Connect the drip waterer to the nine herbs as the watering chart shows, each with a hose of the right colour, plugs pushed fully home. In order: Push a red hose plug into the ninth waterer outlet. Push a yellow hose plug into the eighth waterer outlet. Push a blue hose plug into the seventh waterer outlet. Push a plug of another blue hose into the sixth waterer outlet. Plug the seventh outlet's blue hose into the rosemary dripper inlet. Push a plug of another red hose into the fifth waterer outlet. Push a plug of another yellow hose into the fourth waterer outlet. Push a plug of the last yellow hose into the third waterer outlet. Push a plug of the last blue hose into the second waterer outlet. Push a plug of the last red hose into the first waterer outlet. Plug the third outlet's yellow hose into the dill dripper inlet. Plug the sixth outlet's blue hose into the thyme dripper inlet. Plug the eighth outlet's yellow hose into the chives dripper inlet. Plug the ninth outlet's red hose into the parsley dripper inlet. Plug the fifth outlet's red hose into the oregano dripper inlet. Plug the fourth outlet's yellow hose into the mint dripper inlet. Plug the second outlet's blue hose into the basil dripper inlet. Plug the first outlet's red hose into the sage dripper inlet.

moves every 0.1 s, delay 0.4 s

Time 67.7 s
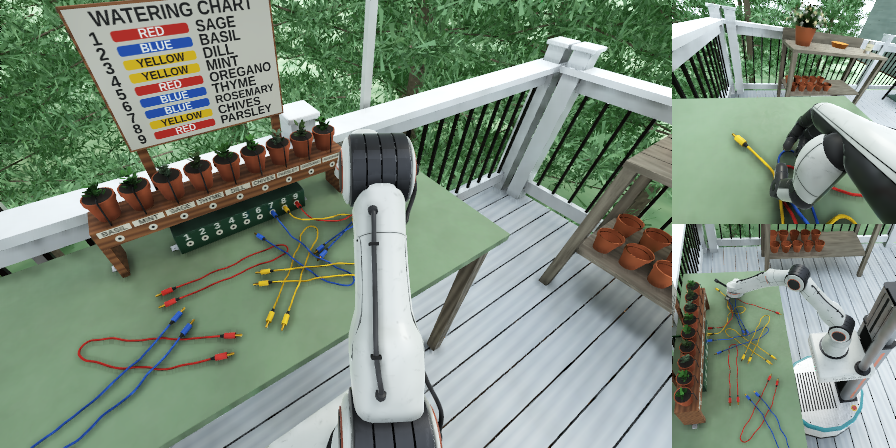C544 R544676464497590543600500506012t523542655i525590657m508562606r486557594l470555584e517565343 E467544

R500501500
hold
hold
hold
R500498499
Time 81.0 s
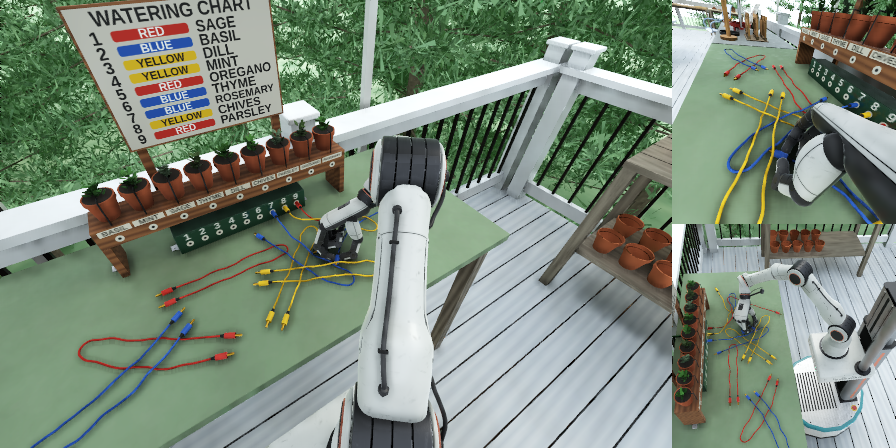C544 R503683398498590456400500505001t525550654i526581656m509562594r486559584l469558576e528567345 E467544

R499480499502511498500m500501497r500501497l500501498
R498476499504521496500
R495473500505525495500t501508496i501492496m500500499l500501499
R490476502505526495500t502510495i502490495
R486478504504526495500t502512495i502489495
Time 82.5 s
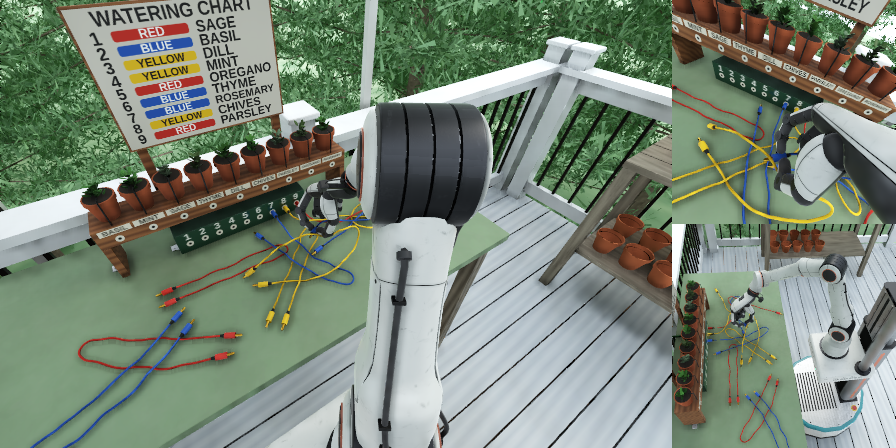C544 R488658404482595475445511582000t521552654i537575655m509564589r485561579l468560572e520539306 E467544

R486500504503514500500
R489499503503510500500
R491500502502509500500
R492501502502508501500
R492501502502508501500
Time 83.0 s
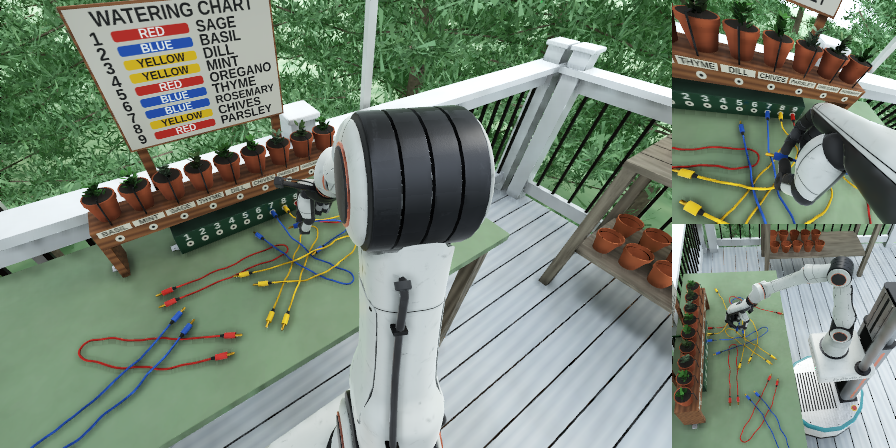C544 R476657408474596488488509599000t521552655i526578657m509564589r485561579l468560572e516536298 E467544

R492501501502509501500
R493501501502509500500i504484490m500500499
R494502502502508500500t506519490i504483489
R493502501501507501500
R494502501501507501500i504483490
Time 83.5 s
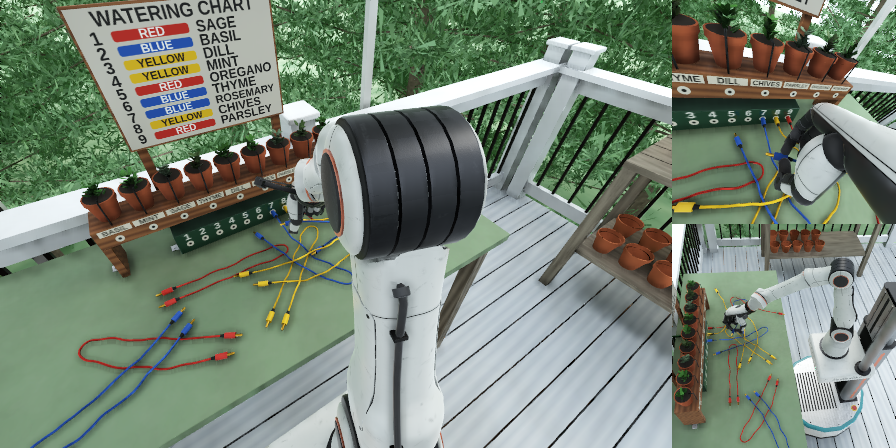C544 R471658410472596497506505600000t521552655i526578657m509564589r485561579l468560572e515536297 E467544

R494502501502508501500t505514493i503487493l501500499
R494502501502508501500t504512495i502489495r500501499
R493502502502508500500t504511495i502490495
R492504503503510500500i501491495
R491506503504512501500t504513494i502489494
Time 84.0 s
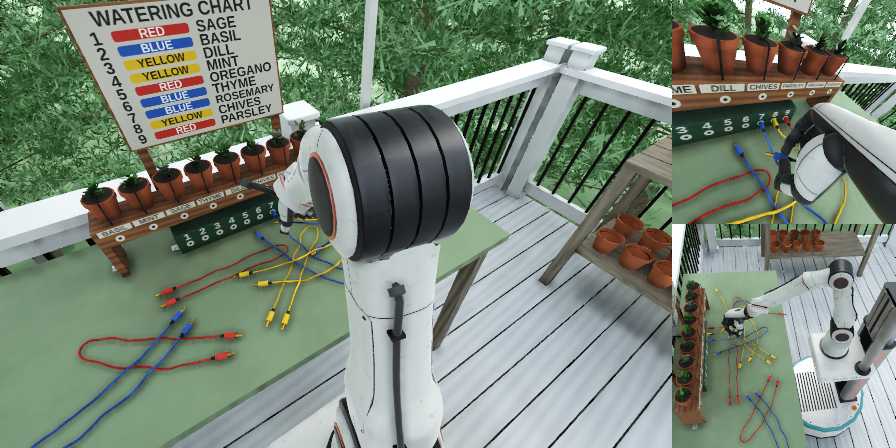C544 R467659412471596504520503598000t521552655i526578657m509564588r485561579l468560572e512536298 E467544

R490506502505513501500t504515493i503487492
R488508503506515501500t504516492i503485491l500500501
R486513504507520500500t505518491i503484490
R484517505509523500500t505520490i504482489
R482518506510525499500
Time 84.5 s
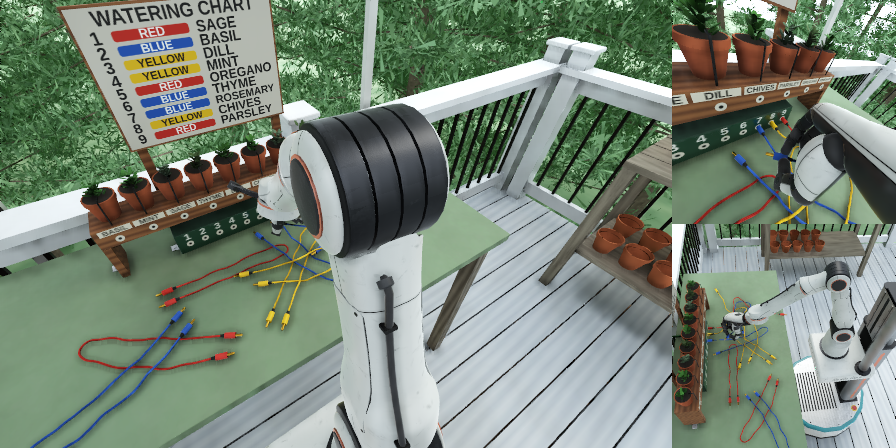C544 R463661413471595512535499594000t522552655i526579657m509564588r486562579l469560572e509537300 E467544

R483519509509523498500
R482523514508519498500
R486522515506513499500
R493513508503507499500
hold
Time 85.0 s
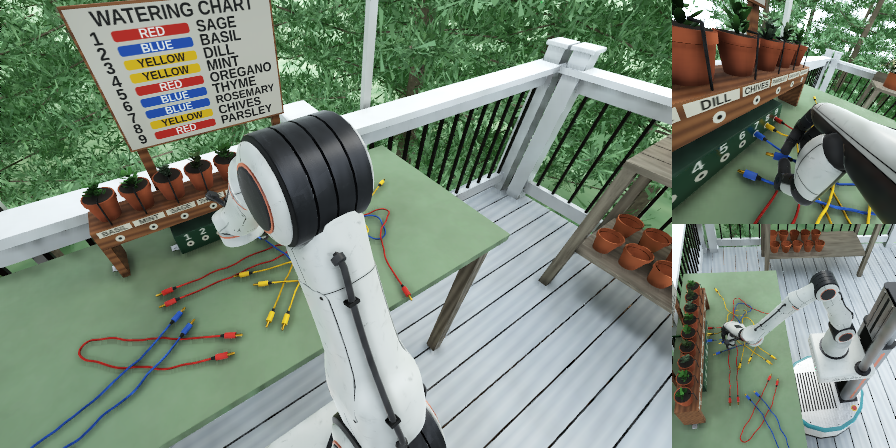C544 R455668418481591537569486571000t522552655i526578657m509564588r485562579l468560572e494544309 E467544

Rt505518491i504483490
Rt504514494i503487493m500501500l501500499
Rt504510496i502491496m500501499r500500499
hold
R501500500t503510496i501491495m500500501l501500500
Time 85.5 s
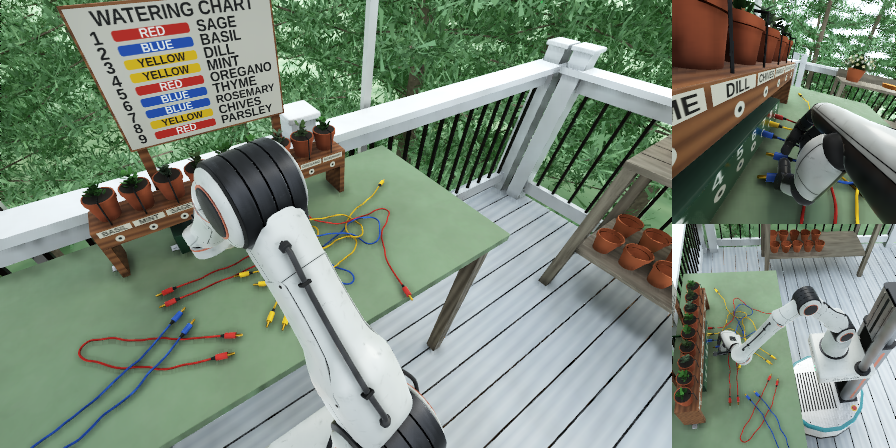C544 R450677423492588548582478553000t522552655i526578657m509564588r485562579l468560572e480555318 E467544

hold
R501499500
R501499500
hold
R501499500
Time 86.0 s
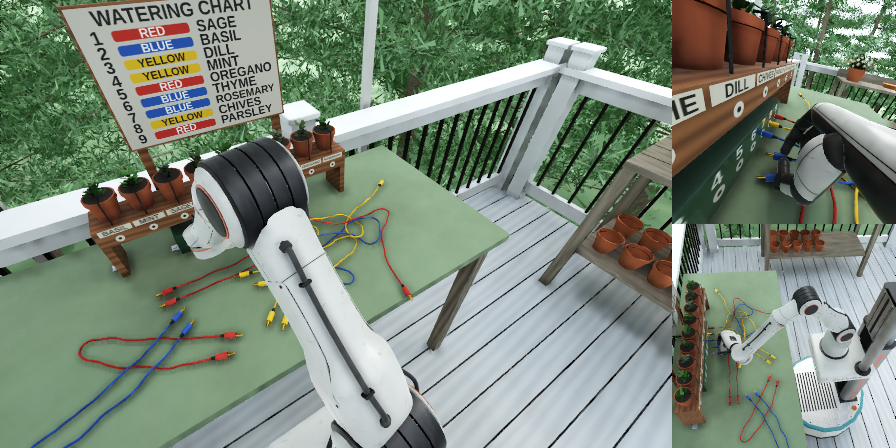C544 R450677423492588548582478553000t522551655i527579658m509565588r486562578l468560571e480555318 E467544

R499499505499504500500
R496499511498509500500
R494500513498508499500t503512495i502489494r500500501l501499501
R495499510499504499500t503514494i502488493
R497499507t504515493i503486492
R498498505t503512495i502489494m500500499r499500499
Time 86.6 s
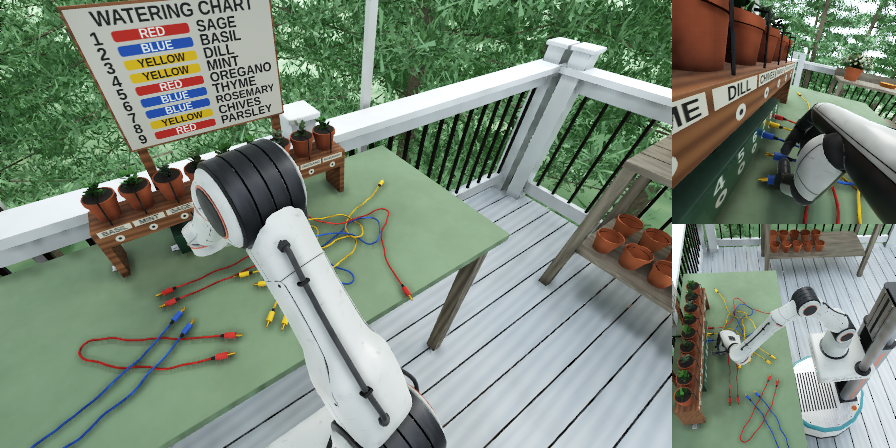C544 R450677424493588547583479552000t522551655i526578657m509565589r486562578l469560571e480556319 E467544

R498498503t503510496i502491495l500501500
R497498502
R497498502
R497497503t504511495i502489494m500500501
R496498504t504513494i502487493l501499500
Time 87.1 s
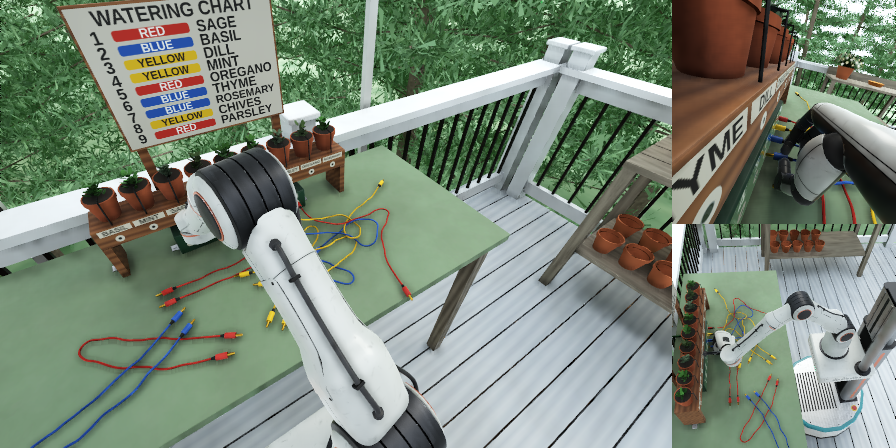C544 R447677430498589546586479546000t521552655i526578657m509565588r485561579l469559572e476561323 E467544

R496498504t505515493i503485492
R496498505t505516493i503484491
R495498506t506518491i503482489
Ri502481488
R497498504
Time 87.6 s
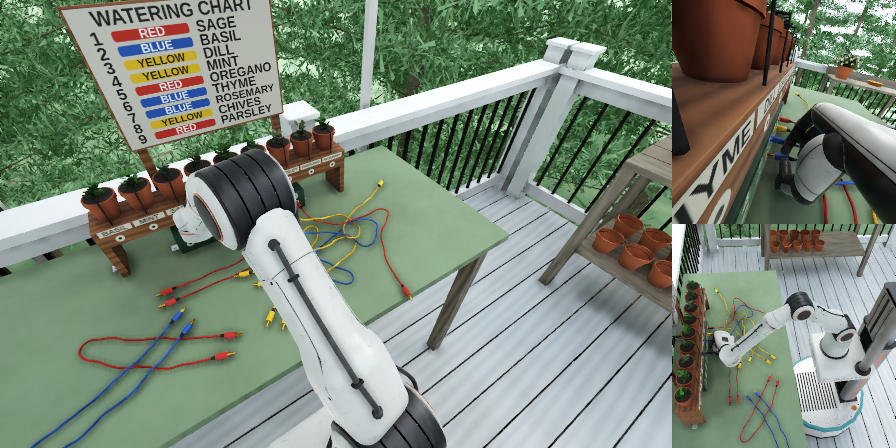C544 R446676431498589546587479545000t520552655i526579657m509564589r485561579l468560572e476562324 E467544

hold
hold
hold
R497498503
R499498500
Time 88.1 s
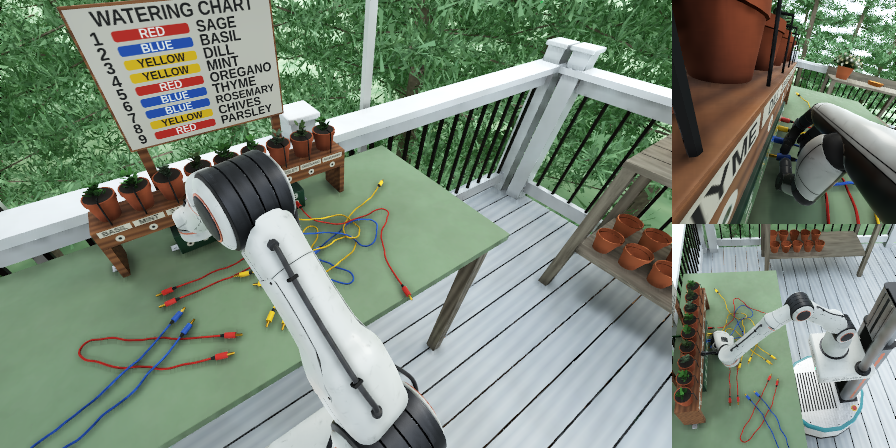C544 R446676431498589546587479545000t520553654i528579658m509565589r485561579l468559572e475563324 E467544

R502498496
R504499493
R506499491t507516493i501482489
R505499494t506512495i500486492m500500499l500501500
R502499497t506509496i500489493
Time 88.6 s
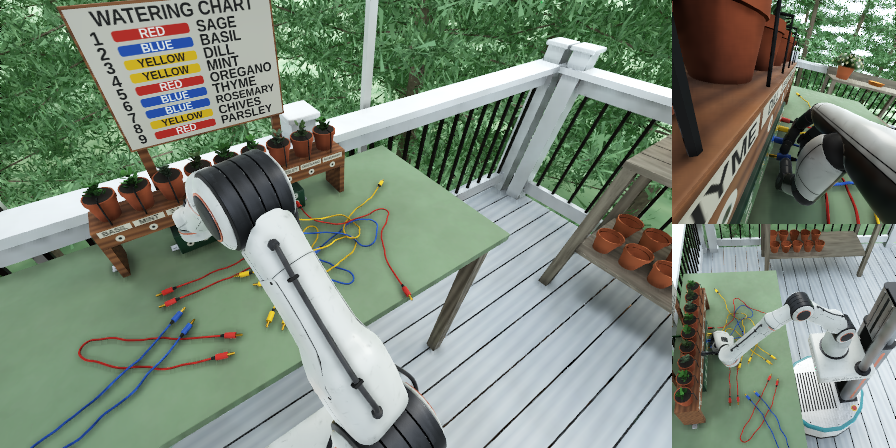C544 R446676431497589546586479546000t520553654i528579658m509565589r485561579l468559572e476562324 E467544

R501499499t504509497i500490494
hold
Rm500500501
hold
hold
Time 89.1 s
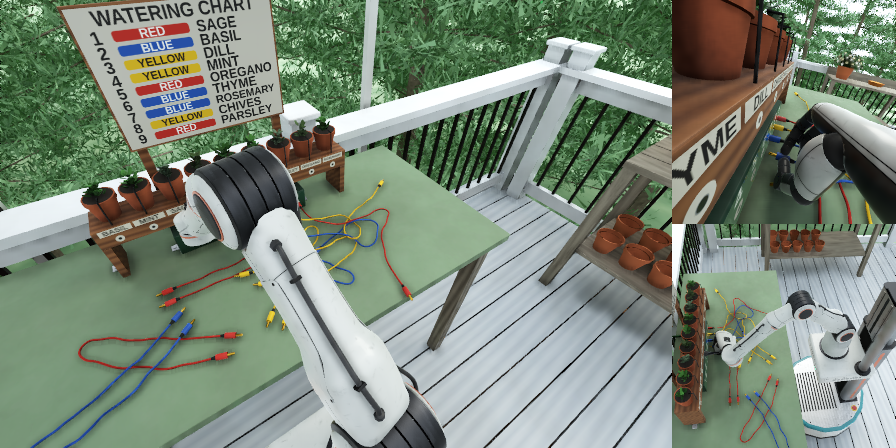C544 R447676428497589546586479546000t523552655i527579658m509565588r485561579l468560572e477560322 E467544

R499501502500498500500
R498503505500497500500
R498503505500498500500
R498500504
R499497502
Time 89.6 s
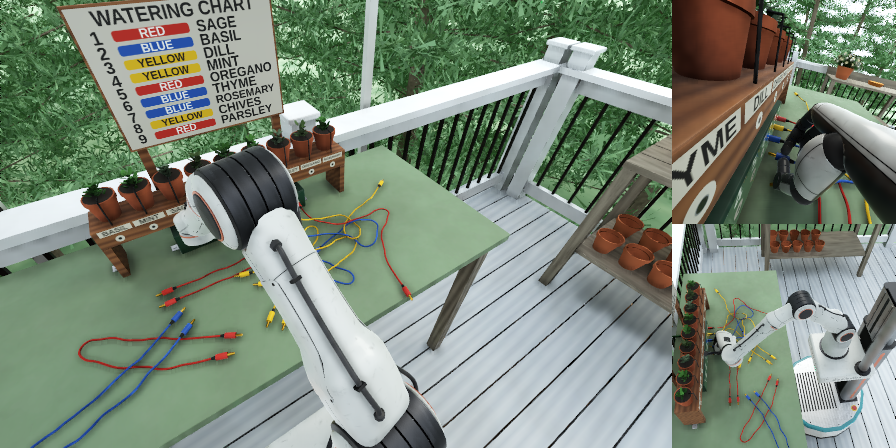C544 R447676428497589546586479546000t523552656i526579658m509564589r485561579l468560572e477560322 E467544

R499496502
R498496502
R497496502t503511495i503488493l501499500
Rt503513494i503487492
R498498502501499501500t503515493i503485491
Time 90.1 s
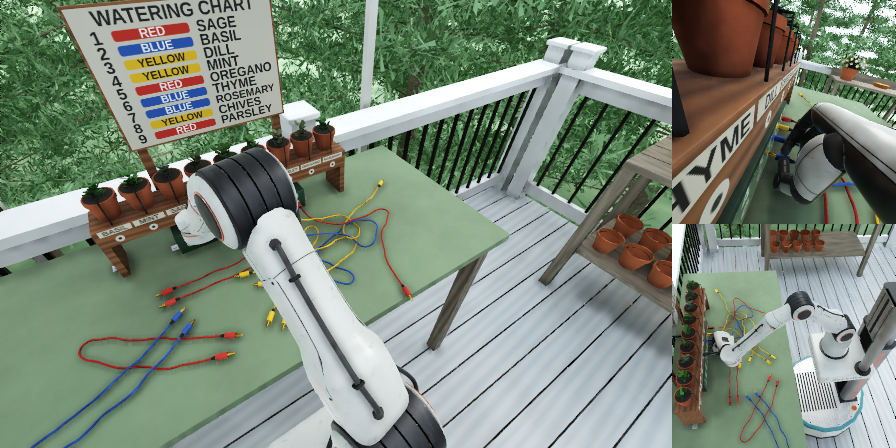C544 R446677430496589546585479548000t523552656i526579658m509564589r485561579l468560572e476561323 E467544

Rt504516492i503483489
Rt504518491i503481488
R499498501500500500500
hold
R501498498
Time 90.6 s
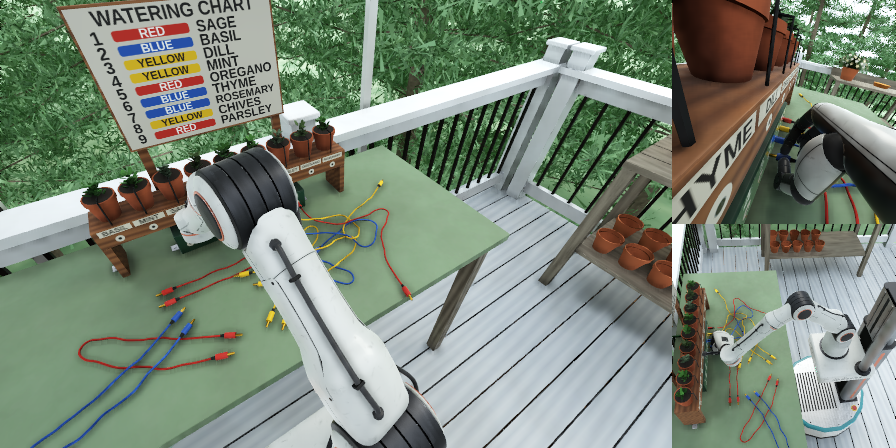C544 R445676431496589546585479548000t522552655i527579658m509565589r485561579l468559572e476561323 E467544

R503498495
R504499494
R503500496t504513494i503485491m500500499
R502499498t503508497i502490494r500501499l501501500
Rr500501500
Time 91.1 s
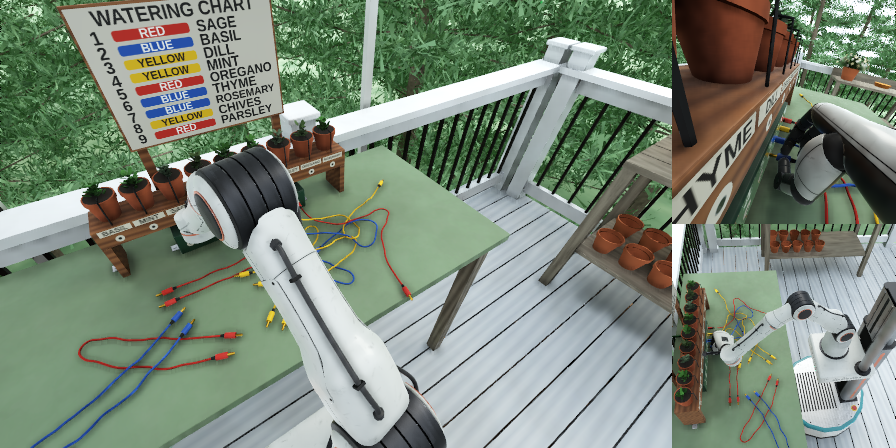C544 R445676430495589546585479549000t522552655i526579658m509565589r485561579l468559572e477561323 E467544

Rt502509496l501500500
hold
hold
R500499500
R499498501
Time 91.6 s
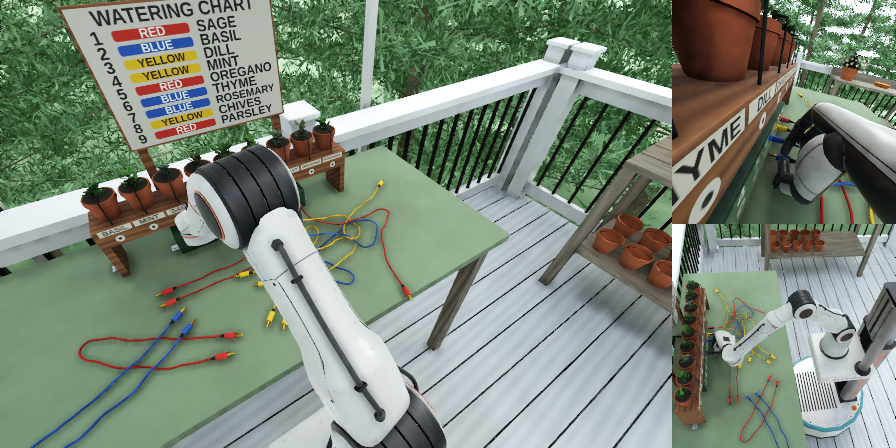C544 R446676429495589546585479549000t523552655i526579658m509564588r485562579l468560572e477560322 E467544

R498498502
R498499502
R499500503
R500500502
R500500502
R499499502
hold
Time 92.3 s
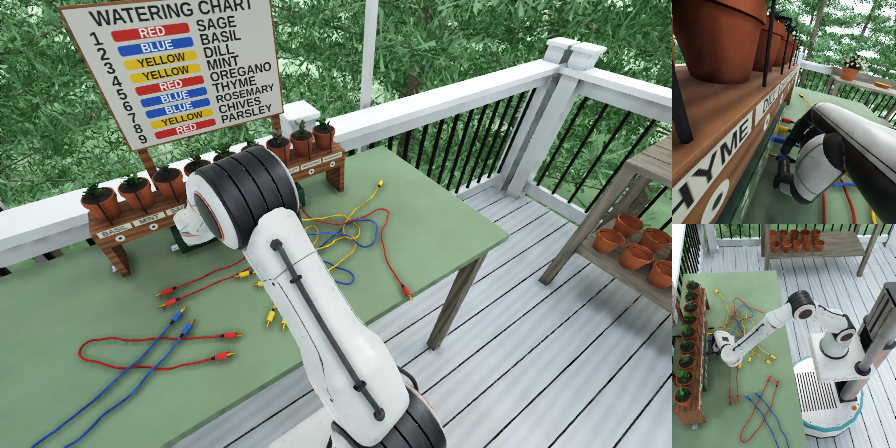C544 R445675430496589546585479549000t523552655i526579658m509564588r485562579l468560572e477561322 E467544

Rt501509496i502489493m500500501
R501500500t501511495i502487492
hold
Rt501508496i502489493
R500499501
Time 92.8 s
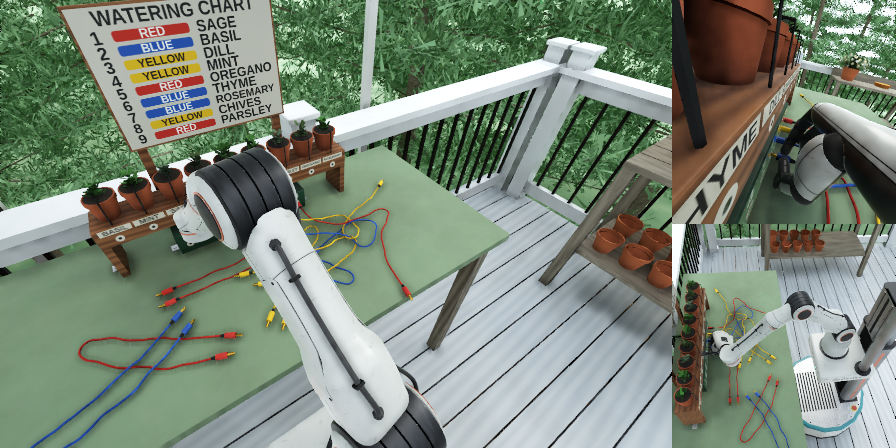C544 R445676431496589546585479549000t523552655i526579658m509564588r485562579l468560572e476561323 E467544

hold
R499499502t502510496i503488493
R498499503t502513495i503486492
R498499503t502514494i503485490
R498499503t503516493i503483489
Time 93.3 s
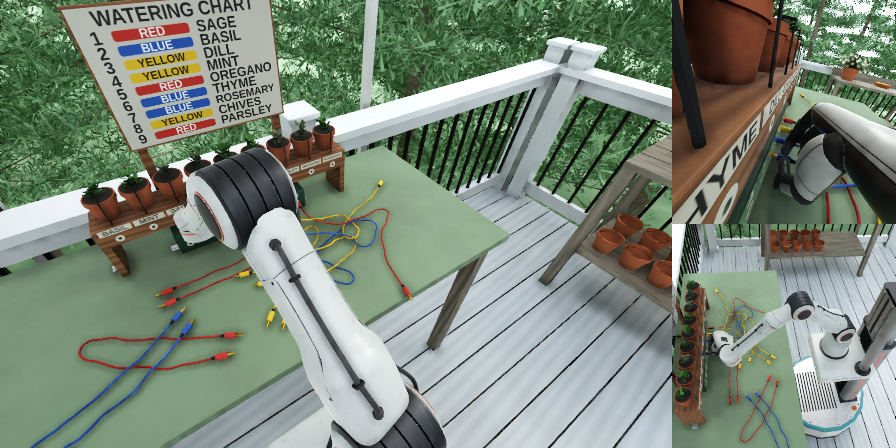C544 R445676431495589546585479549000t522551655i526579657m509564589r485562579l468560572e476562323 E467544

Rt504518492i504481488
hold
hold
R500498500
hold
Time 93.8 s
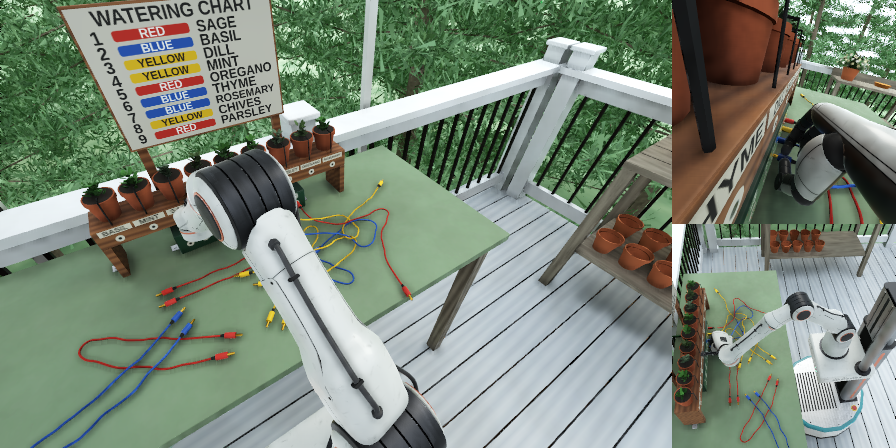C544 R444676432496589546585479548000t521552655i526579657m509565589r485562579l468560572e476562324 E467544

hold
R499498501
hold
R499497501
R499497502
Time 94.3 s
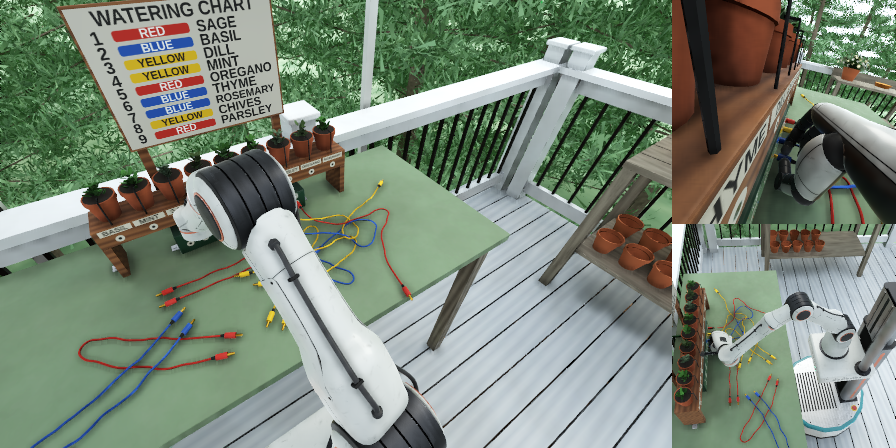C544 R444676433496589546585479549000t521552655i526579658m509565589r485562579l468560572e476562324 E467544

R499498502
hold
hold
R500499500500500500500t502509496i502490494
Rt499500500i500499500l500500501
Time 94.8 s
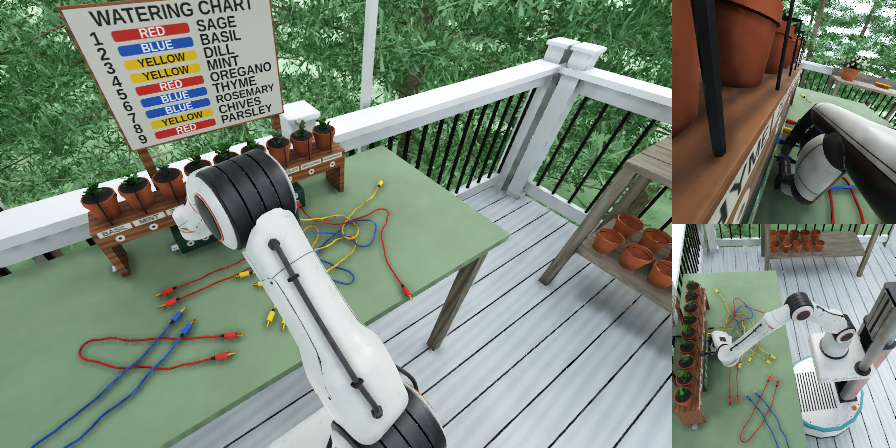C544 R444676433496589546585479549000t521552655i526579658m509565589r485562579l468560572e476563324 E467544

R501500500t500499500i500501500l500500501
R501500499t500498500i500502500l501500500
R504500496500499500500t501497500i500503500l500500499
R506500492501498500500t500497500i499503500
R507500491501497501500t501495500i499507499m500498506r500497504l501497503
R507500491501497501500t502498500i499505499m500497510r500498504l502496506
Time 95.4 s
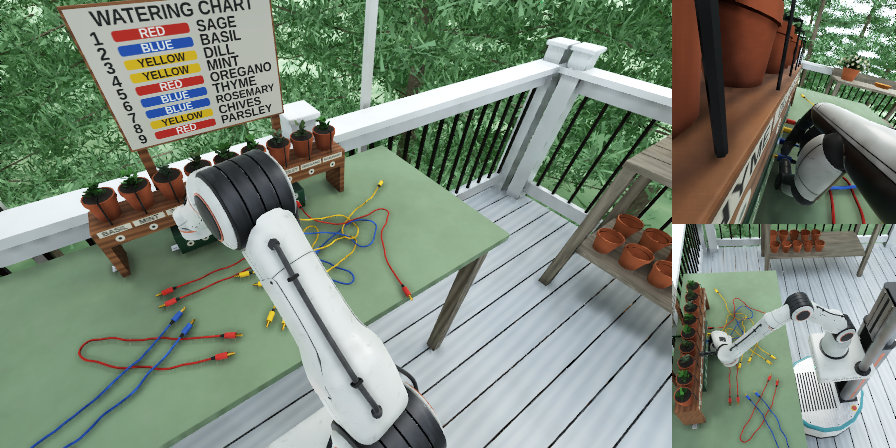C544 R444676433496589546585479548000t520552655i526579658m509565589r485562579l468560572e476563324 E467544

R508500491501497501500t503500499i500502499m500498511r500499507l501498505
R507500491501497501500t502501500m500500508r500499504l501499504
Rm500500503r501496506l501499507
R502500498t501500500m499500503r500497505
R501500499m499500503r500498504l501501504
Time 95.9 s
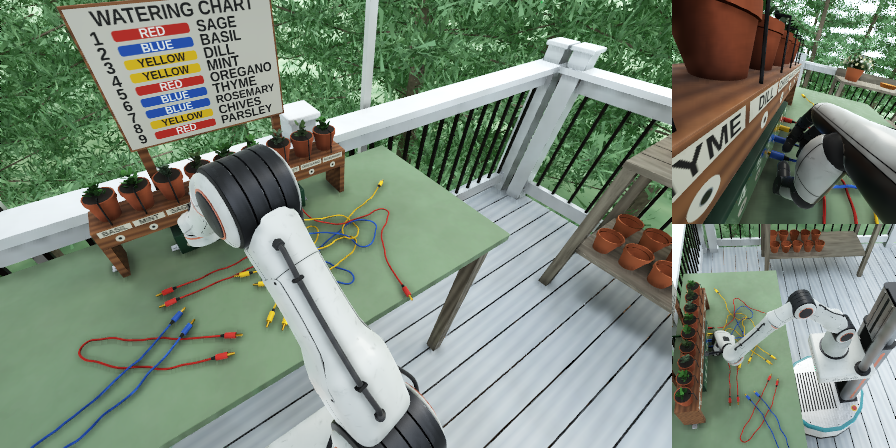C544 R446676430493588547583479552007t522546655i525587657m509562595r485560582l469557575e478559322 E467544

Rr500500503l501501502
Rt500503500i500497500r500501503l501500501
Rt500505500i500495500
Ri500495500
Rt500503500i501495500
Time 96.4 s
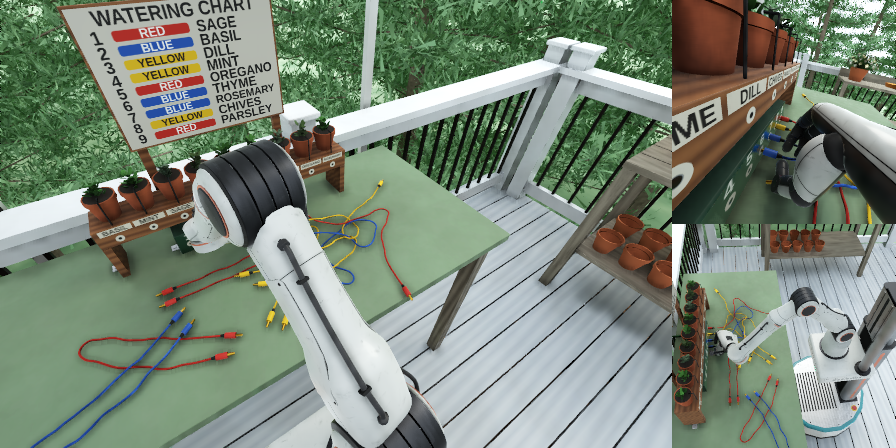C544 R448677427491587548582479554006t524547655i525587657m509561604r486556591l469555584e480557320 E467544

Rt500503500i501494500
Rt500503500i501494500
Rt500503500i500494500
Rt500504500
Rt500504500i500499499
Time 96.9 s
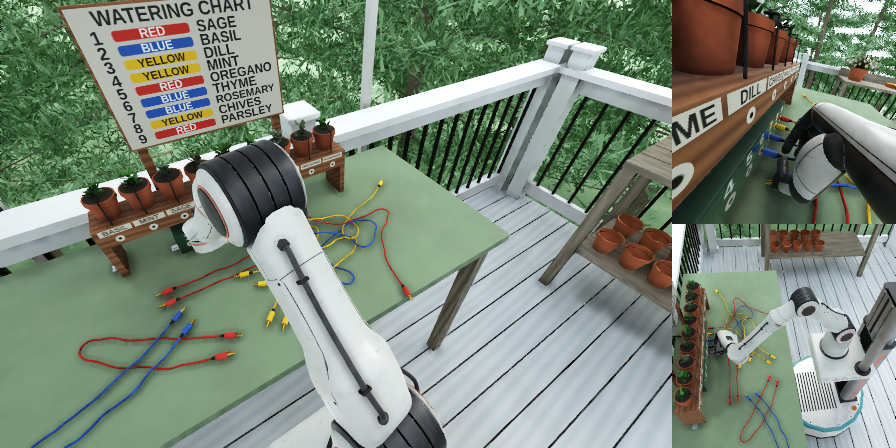C544 R448676427491588548582479554000t524552655i526582657m508561605r486557594l470555585e480557320 E467544

R499499502t500500499i500498498
R498499503t501504498i501493497m500501499r500500499l500500499
R496498505m500500496r500501496l500501497
R494497505t501504498m500500496r500500496l501500496
R493496507m500500496r500501496l501501496
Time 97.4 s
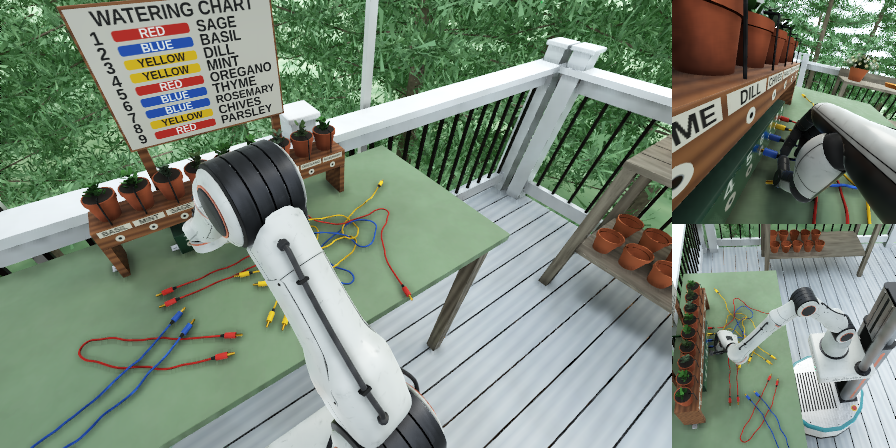C544 R448676427491588548582479554000t524556655i526577658m509561605r486557594l470555585e480557320 E467544

R491496509t501505498i501494497m500500497r500501497
R491496510t502506497i502493496m500500497r500501497l500501498
R490496511m500501497r500501497l500500498
R494499508t502507497i502492496l500500498
R494500508m500500498r499501498l500501498
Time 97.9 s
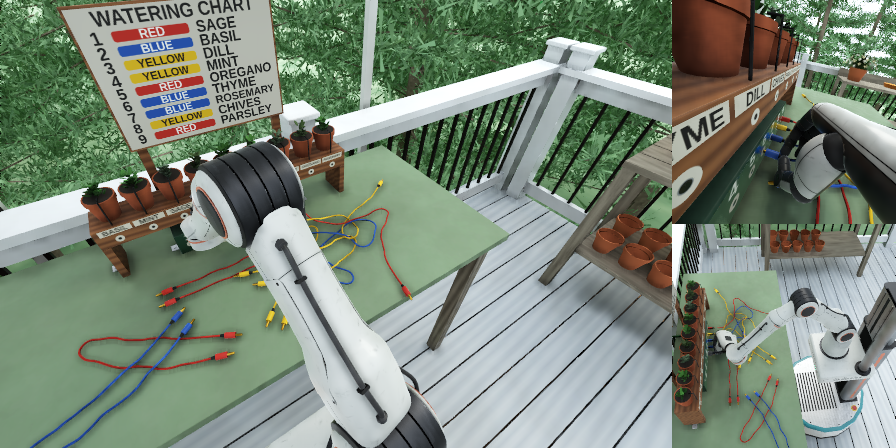C544 R447676428492588547582479553000t523555655i526576657m509562601r486557590l470556581e479558321 E467544

Rt502508497i502490496m500500498r499501498
hold
Rt502509496i502489495m500501497r500501498l501500498
hold
Rt501510495i501488494m500500498r500501498l500500498
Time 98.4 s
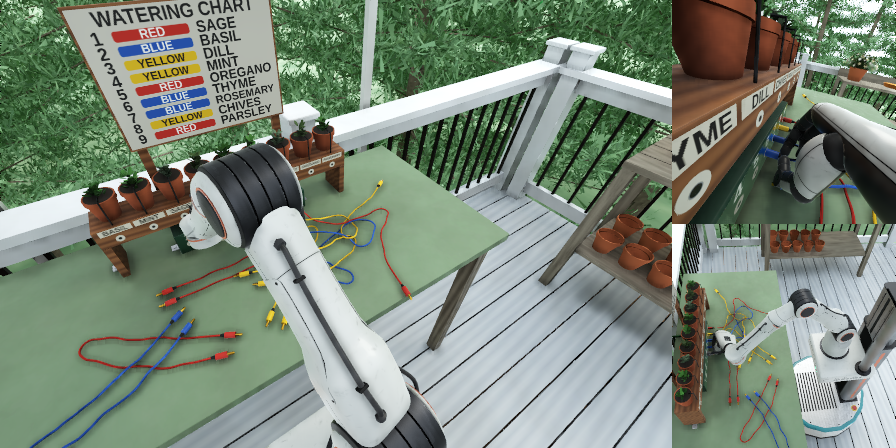C544 R446676430492588548582479553000t524555654i527576657m509563596r486559585l469557577e478559322 E467544

R496499505t501507496i500491495m500499501r499500500l501500500
R501500500t501499498i500501498m500500503r500499503l500500504
R502500498t501491500i499510500m500499511r500498509l500498505
R502499498t501489501i499513500m500501507r500500506l501496505
R502487496499499500500i498510501m500501505r500501505l501498505
R503471494498499502500i499504500m500500503r500500503l501499503
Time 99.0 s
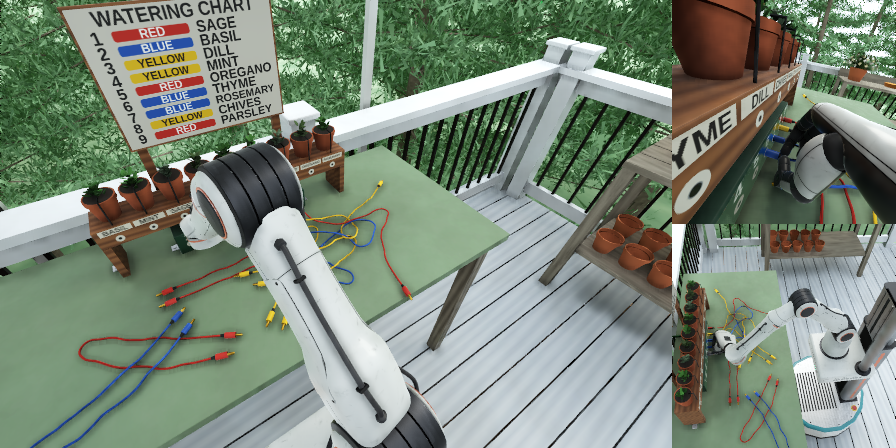C544 R446676430491587548582479553000t523555654i526576657m509563593r485560583l469558575e478559322 E467544

R507465486497499504500m500500503l501500502
R513469476495498506500m500500502r500499502l501501502
R512482466494497508500m500499502
R507498461494497508500r500499501
R502518469494497506500
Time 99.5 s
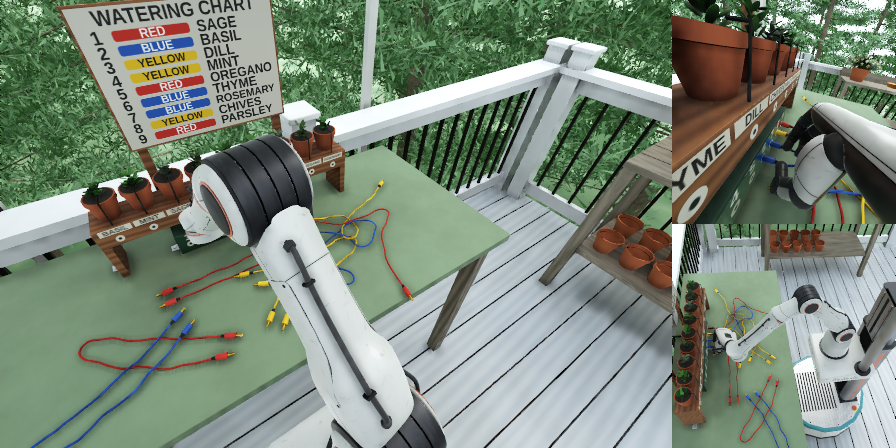C544 R447668427489588546582482555010t525544655i525589657m509563603r486558592l470555583e482554318 E467544

R501532482495498504500
R501528492497499502500
R501511497
R501501498
R501499499499500501500
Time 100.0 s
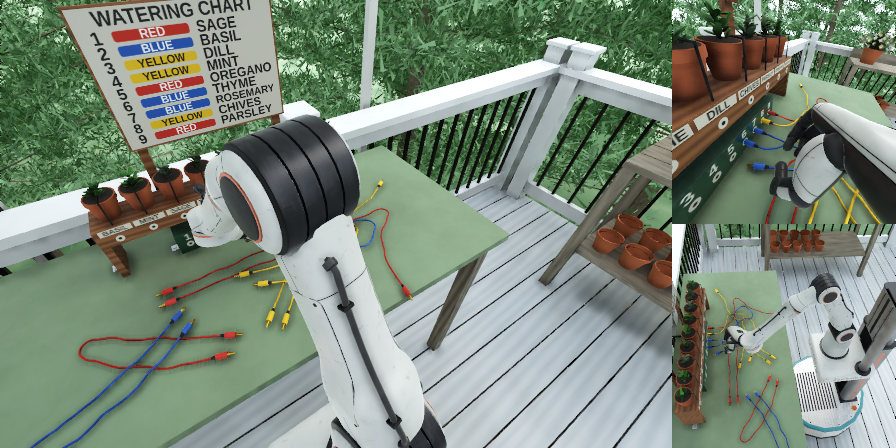C544 R450667410476590537580497560010t525544655i525590657m509561605r486557594l470556585e493543306 E467544

hold
hold
R495505511500501499500
R488510522
R485512525500502500500
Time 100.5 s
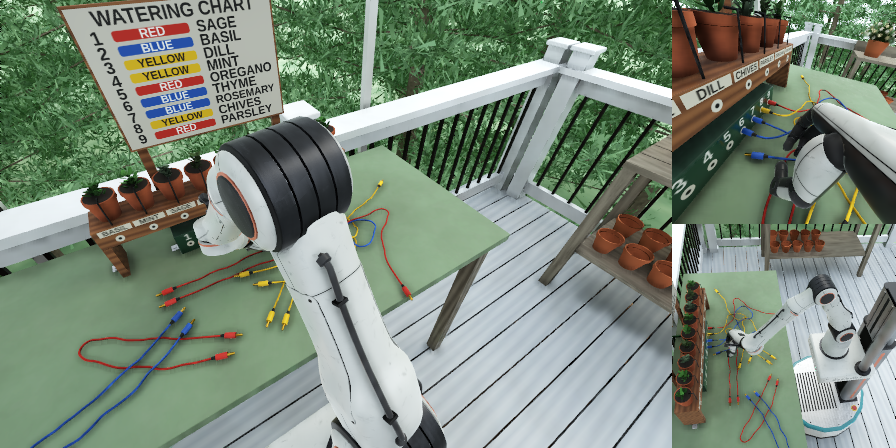C544 R450673409474590535580500560010t525544655i525590657m509561605r486557594l470556585e492544308 E467544

R487511523
R493511513
R498511504501501500500i500499500
R500509500
R501509500
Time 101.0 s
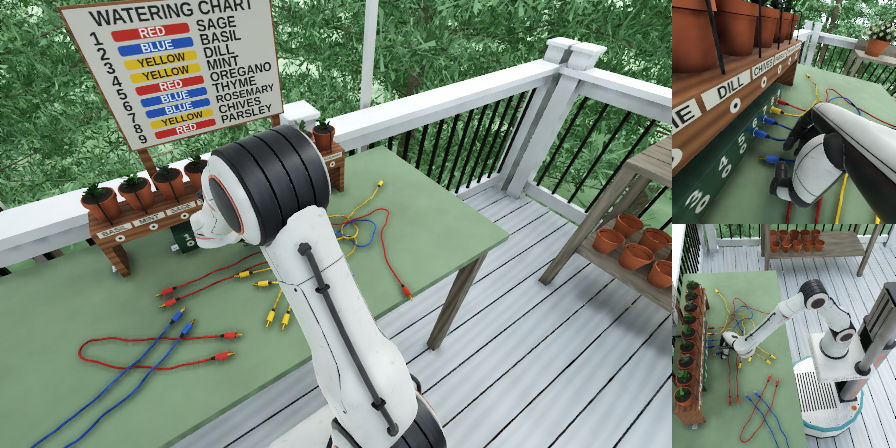C544 R445678417475591535581500558010t525544655i525590657m509561605r486557594l470556585e487550314 E467544

hold
hold
hold
hold
Ri500501501
